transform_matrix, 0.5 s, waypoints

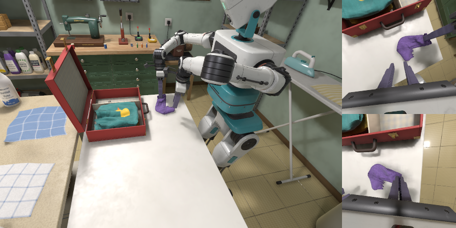R 386 -219 34, 1 28 -96, -19 -94 -28, 5. L 345 -38 101, 6 -19 -98, -30 -94 16, 34. Base. Camera 618 729 681, -24 -74 -63, -96 26 7
right matrix: 0.982 -0.186 0.009 0.386 -0.181 -0.942 0.283 -0.219 -0.044 -0.280 -0.959 0.034; gripper: 0.005
left matrix: 0.953 -0.298 0.062 0.345 -0.282 -0.941 -0.189 -0.038 0.115 0.163 -0.980 0.101; gripper: 0.034
base: 0.000 0.000 0.000

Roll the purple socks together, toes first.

right matrix: 0.978 -0.210 0.014 0.385 -0.193 -0.864 0.465 -0.224 -0.085 -0.458 -0.885 0.030; gripper: 0.000
left matrix: 0.954 -0.296 0.051 0.343 -0.288 -0.949 -0.124 -0.072 0.085 0.104 -0.991 0.089; gripper: 0.037
